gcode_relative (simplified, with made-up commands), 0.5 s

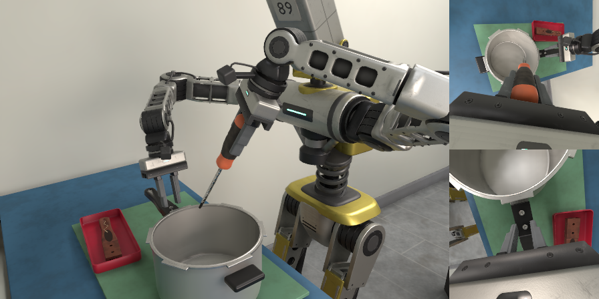R 459 -82 157, -1 27 -96, 100 3 0, 26. L 402 146 369, 28 -38 -88, -37 -89 27, 35. Base. Camera 766 728 611, -47 -81 -35, -86 52 -3

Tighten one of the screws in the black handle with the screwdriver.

T1 G91 G1 X1.2 Y-28.3 Z10.5 A20.5 B0.9 C0.1 S64.9
T2 G91 G1 X3.8 Y-24.8 Z1.5 A2.4 B1.9 C0.3 S25.1
